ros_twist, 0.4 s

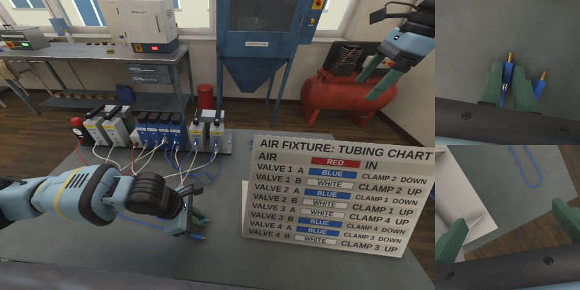R 621 -363 1190, 6 17 -98, 95 -31 0, 110. L 345 72 875, 8 -50 -86, -99 -16 0, 15. Base. Head 5 44. Camera 170 7 1368, 72 6 -69, 9 -100 0

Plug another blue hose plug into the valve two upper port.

right_twist: {linear: {x: 0.000, y: 0.000, z: 0.000}, angular: {x: 0.00, y: 0.00, z: 0.00}}
right_gripper: {position: 0.110}
left_twist: {linear: {x: 0.043, y: 0.043, z: 0.134}, angular: {x: 0.00, y: 0.00, z: 0.40}}
left_gripper: {position: 0.000}
cmd_vel: {linear: {x: 0.000, y: 0.000}, angular: {z: 0.000}}
head: {pan: 0.00, tilt: 0.00}
